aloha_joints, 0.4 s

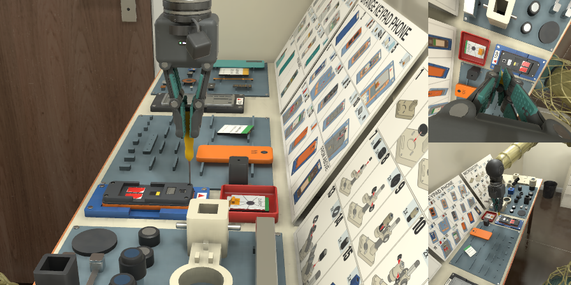R joints 99 44 73 117 -88 -78 162, 638 -117 125, -1 0 -100, -100 -1 1, 6. Torso joints 678. Base. Camera 726 -852 404, -7 92 -39, 100 7 0
[1.735, 0.760, 1.278, 2.051, -1.535, -1.359, 2.830, 0.06, 0.678, 0.000, 0.000, 0.000]

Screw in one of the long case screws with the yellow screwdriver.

[1.736, 0.760, 1.283, 2.050, -1.530, -1.367, 2.645, 0.00, 0.678, 0.000, 0.000, 0.000]
